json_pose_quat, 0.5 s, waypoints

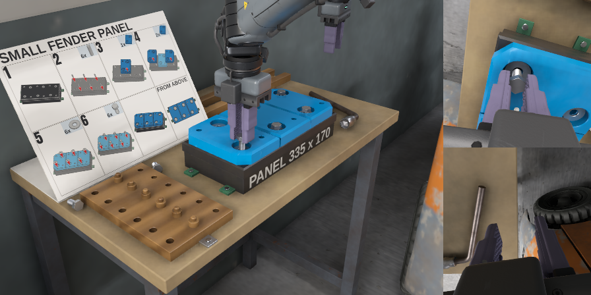R 289 -322 112, 0 0 -100, 17 -99 0, 40. L 165 206 90, -1 1 -100, 100 9 -1, 18. Base. Camera -362 831 511, 60 -64 -48, -74 -68 -1
{"right": {"position": [0.289, -0.322, 0.112], "rotation": [0.000, -0.996, -0.086, -0.001], "gripper": 0.040}, "left": {"position": [0.165, 0.206, 0.090], "rotation": [0.007, -0.675, -0.738, -0.001], "gripper": 0.018}, "base": [0.000, 0.000, 0.000]}

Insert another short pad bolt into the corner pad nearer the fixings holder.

{"right": {"position": [0.289, -0.321, 0.112]}, "left": {"position": [0.164, 0.207, 0.082], "gripper": 0.012}}
